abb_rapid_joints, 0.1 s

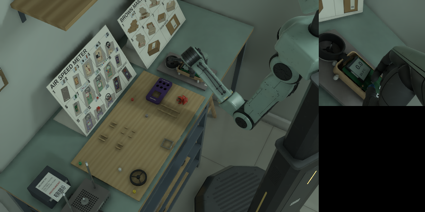R joints -19 8 111 -35 -103 56, 552 49 826, -4 -2 -100, 64 -77 -1, 6, tips 22 38 129, 24 74 131, 8 52 86, -13 48 78. Torso joints 612. Base. Camera -491 780 2288, 52 -27 -81, -47 -88 -1
MoveAbsJ [-19.2,7.7,110.7,-35.5,-103.1,55.7], vmax, fine, tool0;
g_MoveTo 5.5;
Set_thumb [22.2,38.3,129.0];
Set_index [23.7,73.6,131.3];
Set_middle [7.9,52.2,86.2];
Set_ring [-13.5,48.4,78.1];
Set_torso [612.4];
Set_base [0.0,0.0,0.0];

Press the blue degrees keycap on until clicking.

g_MoveTo 5.0;
Set_thumb [22.2,39.3,129.0];
Set_index [23.6,73.7,131.2];
Set_middle [7.9,52.2,87.7];
Set_ring [-13.5,48.9,78.8];
